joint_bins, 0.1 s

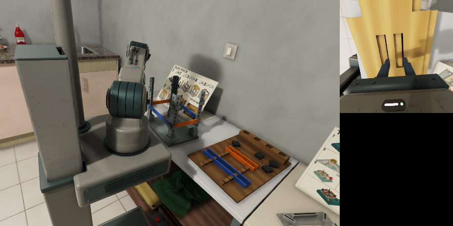R joints -61 73 7 45 -8 62 -41, 379 624 64, 1 0 -100, 95 30 0, 37. Torso joints 597. Base. Camera -148 -513 604, 52 71 -47, 83 -54 11

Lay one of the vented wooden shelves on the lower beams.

127 127 128 133 128 124 131 85 128 128 128 128
